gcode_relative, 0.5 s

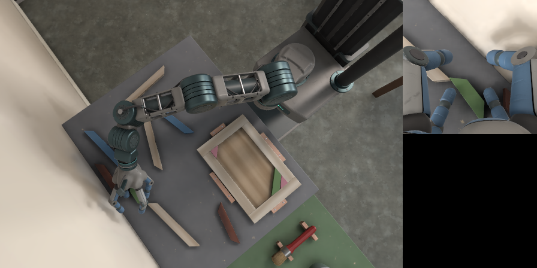R 830 40 905, 47 57 -67, 24 -81 -53, 78, tips 0 -49 158, 48 0 158, 0 49 158, -49 0 158. Base. Camera 609 138 1878, -11 -14 -98, -79 61 0

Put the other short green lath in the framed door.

G91 G1 X-16.0 Y-7.8 Z-11.8 A0.0 B0.0 C0.0 S67.9
M100 (thumb) 0.0 5.6 -0.8
M100 (index) -5.6 0.0 -0.4
M100 (middle) 0.0 -6.6 -0.7
M100 (ring) 6.1 0.0 -0.4
